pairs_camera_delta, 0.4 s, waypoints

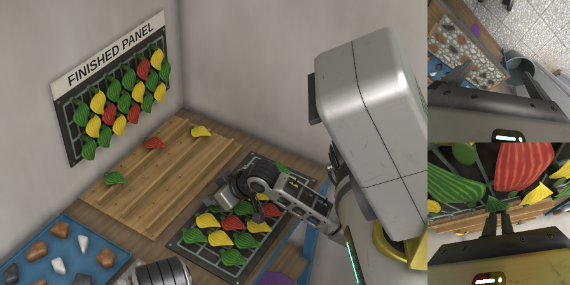R -8 142 1351, -56 32 77, -56 53 -63, 11. L -57 321 754, 1 74 67, 4 67 -74, 110. Base. Camera 1042, -1 -74 -67

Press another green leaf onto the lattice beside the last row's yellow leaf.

R: position x=+0 y=-1 z=-1 rotation rx=+0.2 ry=+0.1 rz=+0.0 grip=+13 | L: position x=+0 y=+0 z=+0 | base forward=+0 left=+0 turn_left=+0.0
